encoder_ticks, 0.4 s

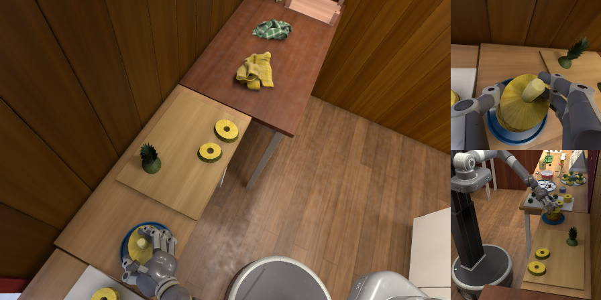R joints -92 94 -65 113 139 22 21, 649 235 107, 80 -13 -58, 0 -98 22, 64, tips 0 -53 176, 30 31 177, 0 34 177, -30 59 178. Torso joints 937. Camera 458 226 952, 23 -43 -87, -76 -64 12
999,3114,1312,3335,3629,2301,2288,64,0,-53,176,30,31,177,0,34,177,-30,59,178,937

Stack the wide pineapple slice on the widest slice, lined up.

999,3119,1314,3333,3631,2302,2289,49,0,-44,176,30,31,177,0,34,177,-30,44,178,937
